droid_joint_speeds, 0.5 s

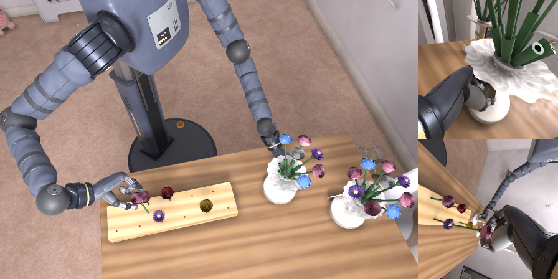R joints -46 41 53 113 116 -83 -141, 304 -429 275, 75 18 -64, -26 96 -3, 20, tips 15 22 124, 15 69 125, 7 44 67, -10 40 59, -21 40 54. L joints 32 4 -55 50 -10 -15 108, 632 -57 42, 23 -73 -64, -95 -31 0, 9, tips 14 -28 124, 16 -60 125, 7 -46 62, -10 -43 56, -22 -42 51. Torso joints 784. Base. Camera 641 -549 1095, -28 42 -86, 84 55 -1

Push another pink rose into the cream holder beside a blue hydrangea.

[0.22, 0.06, -0.33, 0.52, -0.24, 0.49, 0.42, 0.95, 0.000, 0.000, 0.000, 0.000, 0.000, 0.000, 0.000, 0.002, -0.004, -0.002, 0.002, -0.003, 0.000, 0.001, -0.002, 0.00, 0.00, 0.00, 0.00, 0.00, 0.00, 0.00, 1.00, 0.000, 0.000, 0.000, 0.000, 0.000, 0.000, 0.000, 0.000, 0.000, 0.000, 0.000, 0.000, 0.000, 0.000, 0.000, 0.001, 0.000, 0.000, 0.000]
